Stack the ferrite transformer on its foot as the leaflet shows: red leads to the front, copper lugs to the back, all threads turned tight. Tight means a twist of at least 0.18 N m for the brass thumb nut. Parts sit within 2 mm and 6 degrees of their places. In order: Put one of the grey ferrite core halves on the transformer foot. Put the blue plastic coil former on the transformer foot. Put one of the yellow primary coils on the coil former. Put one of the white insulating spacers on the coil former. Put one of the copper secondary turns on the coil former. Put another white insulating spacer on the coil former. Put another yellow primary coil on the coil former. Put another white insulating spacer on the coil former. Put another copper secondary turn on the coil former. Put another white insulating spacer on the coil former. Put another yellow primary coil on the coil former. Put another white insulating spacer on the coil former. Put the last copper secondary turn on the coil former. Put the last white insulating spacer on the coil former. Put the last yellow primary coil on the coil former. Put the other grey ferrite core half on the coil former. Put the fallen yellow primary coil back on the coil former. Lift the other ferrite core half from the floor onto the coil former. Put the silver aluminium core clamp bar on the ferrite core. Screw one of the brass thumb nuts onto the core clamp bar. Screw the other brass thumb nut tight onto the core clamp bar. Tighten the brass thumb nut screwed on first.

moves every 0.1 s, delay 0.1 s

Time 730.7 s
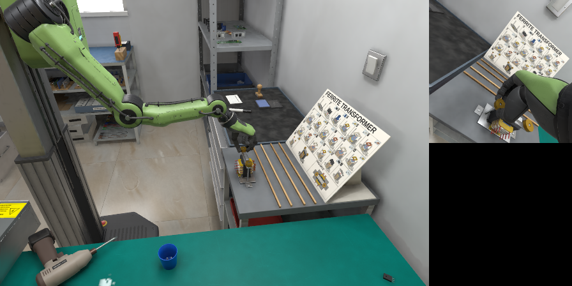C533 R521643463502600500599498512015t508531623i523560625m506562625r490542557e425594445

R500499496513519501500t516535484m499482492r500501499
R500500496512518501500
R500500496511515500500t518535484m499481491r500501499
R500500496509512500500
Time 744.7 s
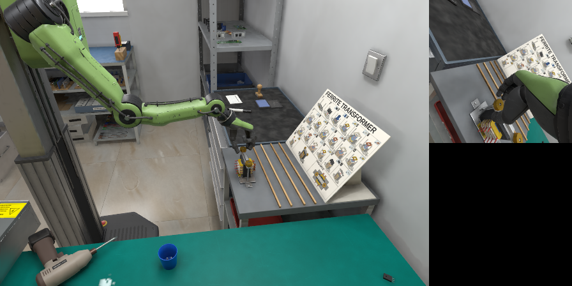C533 R521643463514596476587500549036t515521625i524572625m506572625r490540566e423594447

hold
Rt500504500i500497500m500497500
Rt500506500i500496500m500495500
Rt500506500i500496500m500495500
Rt500505500i500496500m500495500
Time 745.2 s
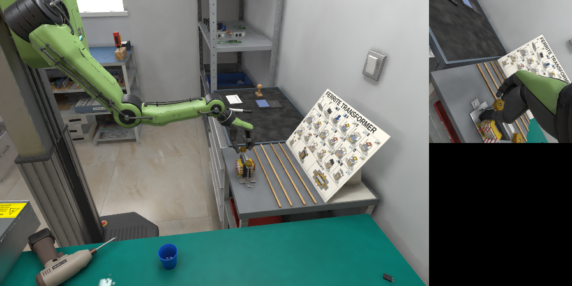C533 R521643463514596476587500549029t515525625i524569625m506569625r490540566e424594447

Rt500505500i500496500m500495500
Rt500500499i500496500m500495500
Ri500496500m500495500
Ri500496500m500500499
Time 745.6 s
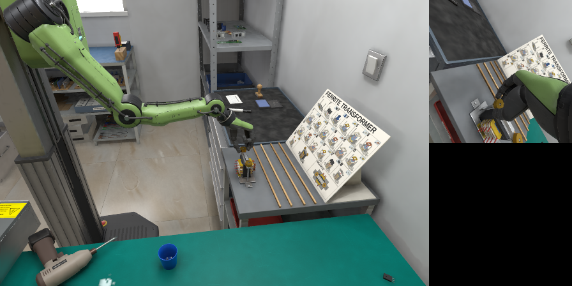C533 R521643463514596476587500549022t515527625i524564625m506564626r490540566e424594447

Ri500496500m500501499
Ri500495500m500501500
Rt501513497i499495498m500493498r500500499
Rt502524493i498489496m499488496r500500497
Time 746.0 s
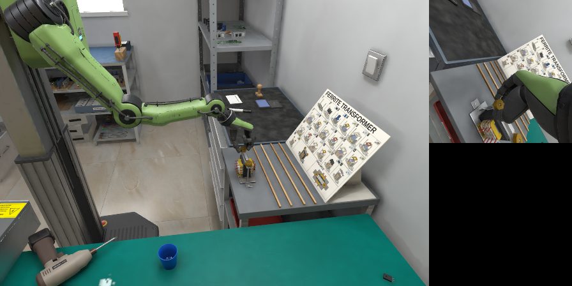C533 R521643463514596476587500549021t515527624i524561626m506564625r490540566e424594447

R500500499500500501500t502522494
R500499499502503501500t502525492i498488496m499488495r500500497
R501499499505508502500t503528489i497486494m500486493r500500497
R501500498509512503500
